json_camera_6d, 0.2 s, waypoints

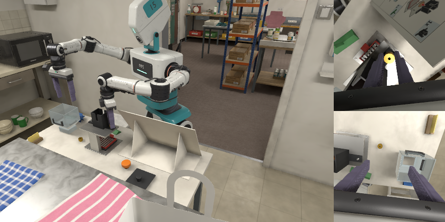R -556 -78 1241, 0 88 48, -90 -21 39, 95. L -300 74 1221, 0 87 48, 43 44 -79, 25. Base. Camera 810, 0 -88 -48
{"right": {"position": [-0.556, -0.078, 1.241], "rotation": [-0.443, 0.433, -0.785, -0.897, -0.212, 0.389], "gripper": 0.095}, "left": {"position": [-0.300, 0.074, 1.221], "rotation": [0.902, -0.208, 0.379, 0.432, 0.438, -0.788], "gripper": 0.025}, "base": [0.000, 0.000, 0.000]}

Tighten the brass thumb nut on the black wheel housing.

{"right": {"position": [-0.555, -0.078, 1.241], "rotation": [-0.443, 0.433, -0.785, -0.897, -0.213, 0.388], "gripper": 0.095}, "left": {"position": [-0.301, 0.073, 1.220], "rotation": [0.987, -0.075, 0.139, 0.159, 0.479, -0.864], "gripper": 0.040}, "base": [0.000, 0.000, 0.000]}
